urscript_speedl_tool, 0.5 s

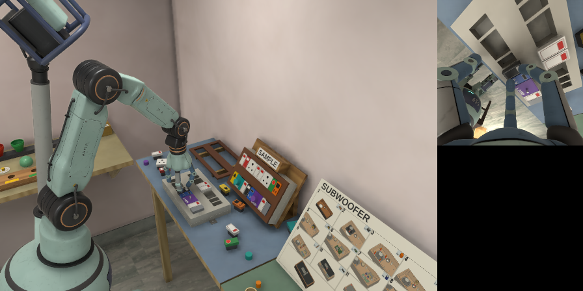R -159 860 1166, 1 100 1, 81 0 -58, 55, tips 0 -62 146, 20 14 149, -18 11 149. Base. Camera 1735, -1 51 86, 100 2 0

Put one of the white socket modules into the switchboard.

speedl(in_tool([0.031, -0.026, -0.015, 0.00, 0.00, 0.07]), a=5)
rq_move(168)
set_thumb([0.000, 0.000, 0.000])
set_index([-0.013, -0.011, -0.004])
set_middle([0.007, -0.007, -0.005])
set_base([0.000, 0.000, 0.000])
